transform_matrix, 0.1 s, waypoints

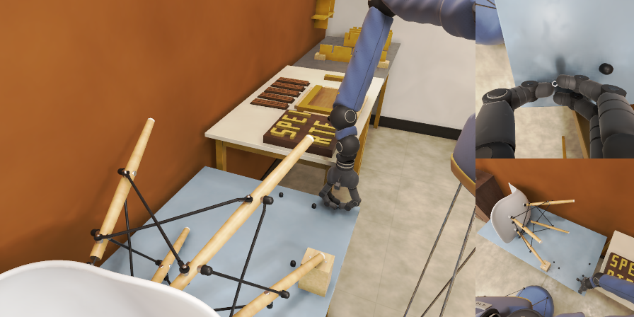R 246 -555 12, -1 0 -100, 82 -58 -1, 1, tips 0 -13 159, 15 12 161, -15 8 159. Base. Camera 686 528 889, -5 -86 -51, -100 6 0
matrix: 0.576 0.817 -0.011 0.246 0.817 -0.576 0.000 -0.555 -0.006 -0.009 -1.000 0.012; gripper: 0.001; thumb: 0.000 -0.013 0.159; index: 0.015 0.012 0.161; middle: -0.015 0.008 0.159
base: 0.000 0.000 0.000

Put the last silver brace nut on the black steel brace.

matrix: 0.576 0.817 0.000 0.247 0.817 -0.576 0.007 -0.555 0.006 -0.004 -1.000 0.025; gripper: 0.000; thumb: 0.000 -0.010 0.157; index: 0.015 0.008 0.159; middle: -0.015 0.009 0.159
base: 0.000 0.000 0.001
